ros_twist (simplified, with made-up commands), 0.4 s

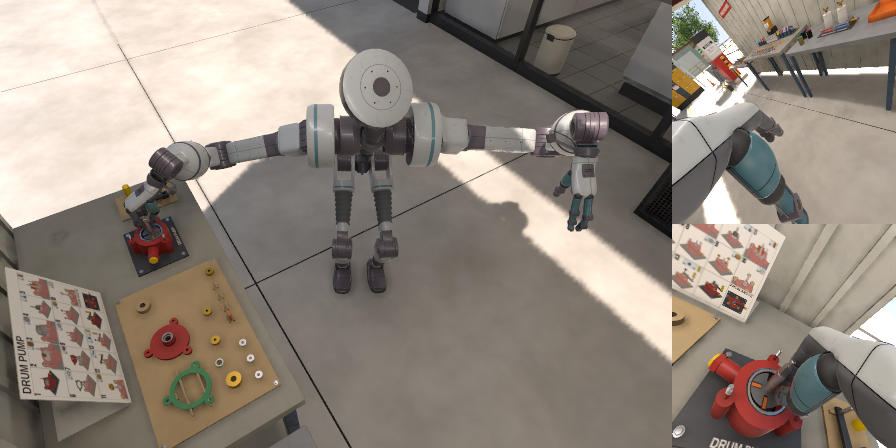R 386 -807 87, 7 -5 -100, 36 -93 7, 0, tips 22 46 152, 25 67 155, 9 55 79. L 508 568 259, 0 0 -100, -100 0 0, 119, tips 21 14 152, 30 -130 154, 6 -130 154. Base. Camera 1401 -158 1230, -66 1 -75, 2 100 0

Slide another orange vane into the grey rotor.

right_twist: {linear: {x: 0.002, y: 0.000, z: -0.004}, angular: {x: 0.00, y: 0.00, z: 0.00}}
right_gripper: {position: 0.000}
right_thumb: {thumb_x: 0.000, thumb_y: -0.002, thumb_z: 0.001}
right_index: {index_x: 0.000, index_y: 0.003, index_z: 0.002}
right_middle: {middle_x: 0.000, middle_y: 0.000, middle_z: 0.000}
left_twist: {linear: {x: 0.000, y: 0.000, z: 0.000}, angular: {x: 0.00, y: 0.00, z: 0.00}}
left_gripper: {position: 0.119}
left_thumb: {thumb_x: 0.000, thumb_y: 0.000, thumb_z: 0.000}
left_index: {index_x: 0.000, index_y: 0.000, index_z: 0.000}
left_middle: {middle_x: 0.000, middle_y: 0.000, middle_z: 0.000}
cmd_vel: {linear: {x: 0.000, y: 0.000}, angular: {z: 0.000}}
